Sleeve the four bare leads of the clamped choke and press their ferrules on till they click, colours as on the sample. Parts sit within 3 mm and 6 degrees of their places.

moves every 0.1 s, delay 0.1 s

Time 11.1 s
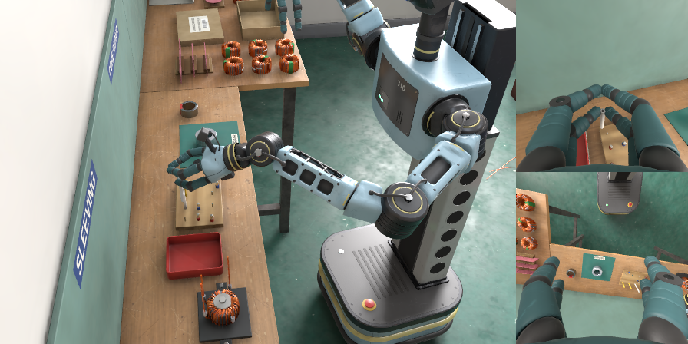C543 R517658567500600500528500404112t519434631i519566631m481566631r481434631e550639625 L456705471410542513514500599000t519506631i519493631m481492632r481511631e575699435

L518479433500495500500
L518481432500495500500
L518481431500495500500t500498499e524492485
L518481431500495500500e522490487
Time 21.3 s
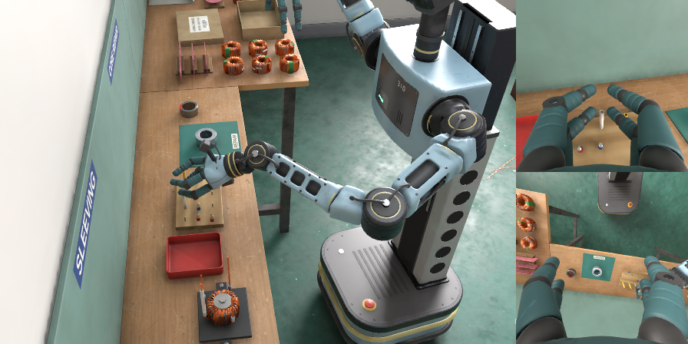C543 R517658567500600500528500404112t519434631i519566631m481566631r481434631e550639625 L453730490410542507507500600014t519515631i519485631m481485631r481515631e568712446

Lt500496500i500506500m500505500r500495500
hold
Lt500496500i500506500m500505500r500494500
Lt500496500i500506500m500505500r500494500
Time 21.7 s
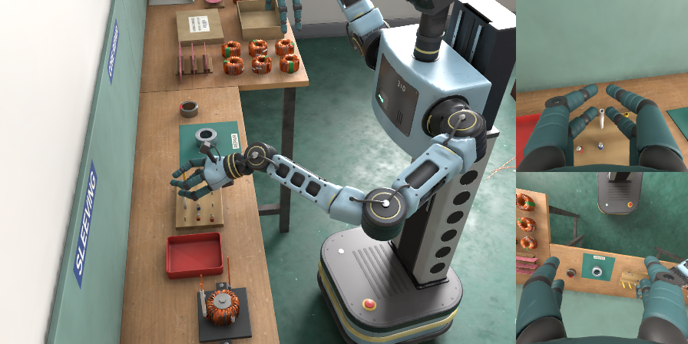C543 R517658567500600500528500404112t519434631i519566631m481566631r481434631e550639625 L453730490410542507507500600005t519511631i519490631m481489631r481511631e568712446

Lt500496500i500506500m500505500r500494500
Lt500496500m500500499r500500499
Lt500495500m500500499r500500499
Lt500498499i500505497m500507497r500492497
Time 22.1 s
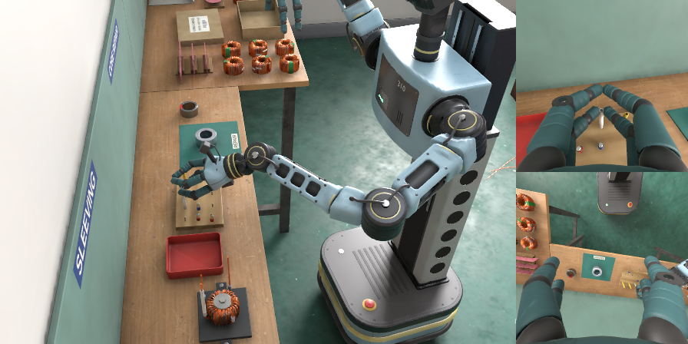C543 R517658567500600500528500404112t519434631i519566631m481566631r481434631e550639625 L453730490410542507507500600000t519508631i519494632m481489632r481510632e568712446

Li500506497r500491497
hold
hold
Lt500498499
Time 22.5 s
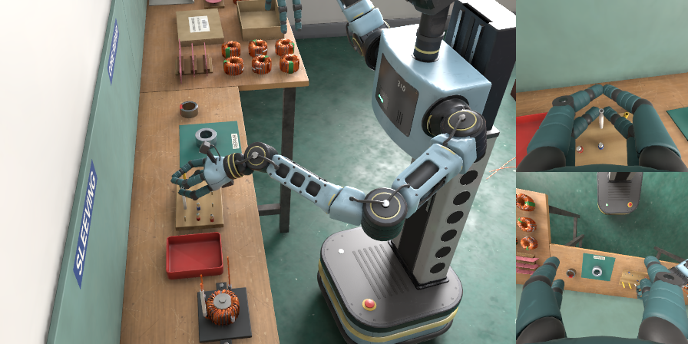C543 R517658567500600500528500404112t519434631i519566631m481566631r481434631e550639625 L453730490410542507507500600000t519508631i519495631m481489631r481509632e568712446

hold
L501498500
L501488500
L501475500
L501457500e495478498
L502443498
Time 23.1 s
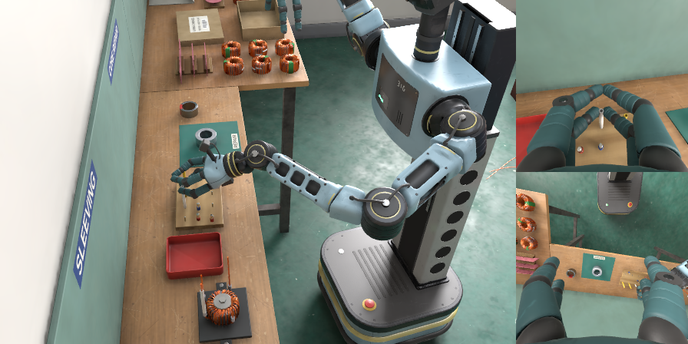C543 R517658567500600500528500404112t519434631i519566631m481566631r481434631e550639625 L453726490410542507507500600000t519508631i519495631m481489631r481508632e567710446

L507437490
L512439478500499500500
L519450463500495500500
L525463450500491500500e521484476
